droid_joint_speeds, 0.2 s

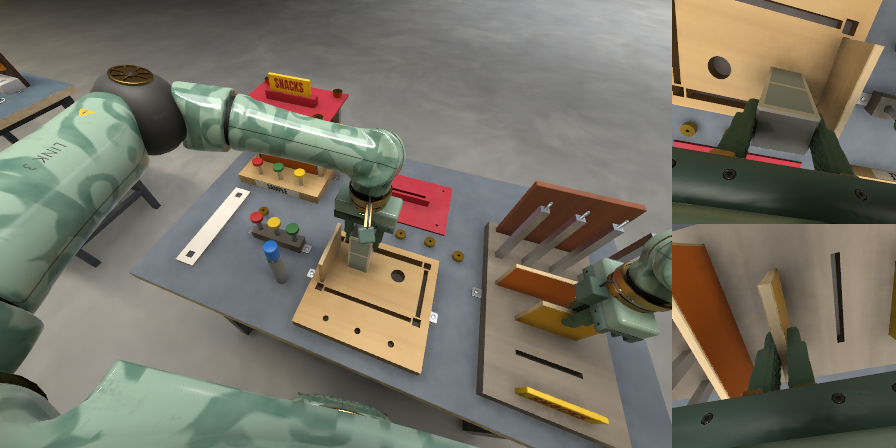R joints 78 79 -92 119 100 -86 -13, 374 -381 101, 0 0 -100, -99 17 0, 8. L joints 97 14 -105 95 114 -89 98, 449 16 137, 0 0 -100, 17 99 0, 48. Torso joints 316. Base. Camera 147 14 584, 59 12 -80, 19 -98 0

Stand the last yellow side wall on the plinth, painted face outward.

[0.20, 0.09, 0.15, 0.16, 0.36, -0.37, 0.06, 1.00, 0.00, 0.00, 0.00, 0.00, 0.00, 0.00, 0.00, 0.40, 0.000, 0.000, 0.000, 0.00]
